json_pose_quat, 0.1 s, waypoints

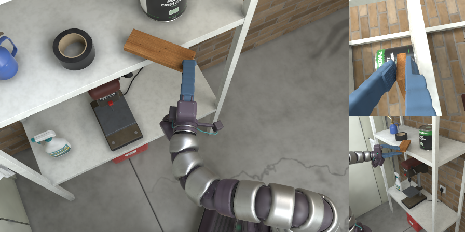R 487 -290 1310, 26 -96 -2, -1 2 -100, 18. Camera 367 215 2319, 10 -32 -94, -95 -32 1
{"arm": {"position": [0.487, -0.290, 1.310], "rotation": [0.092, -0.095, 0.706, -0.695], "gripper": 0.018}}

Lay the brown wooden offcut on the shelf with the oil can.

{"arm": {"position": [0.526, -0.329, 1.302], "rotation": [0.086, -0.081, 0.703, -0.701], "gripper": 0.000}}
